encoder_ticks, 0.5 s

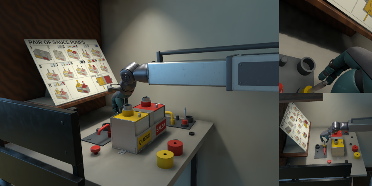R joints 11 87 240 -20 -54 33, 854 -196 84, 0 -1 -100, 80 -61 1, 24, tips 15 28 122, 24 67 123, 7 68 123, -9 31 78, -18 32 70. Torso joints 705. Base. Camera 385 603 388, 40 -89 -22, -91 -41 -3
2175,3034,240,1826,1435,2424,24,15,28,122,24,67,123,7,68,123,-9,31,78,-18,32,70,705,0,0,2048

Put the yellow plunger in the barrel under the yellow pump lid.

2175,3034,240,1826,1435,2424,15,15,32,122,24,62,122,6,63,123,-9,30,78,-18,32,71,705,0,0,2048
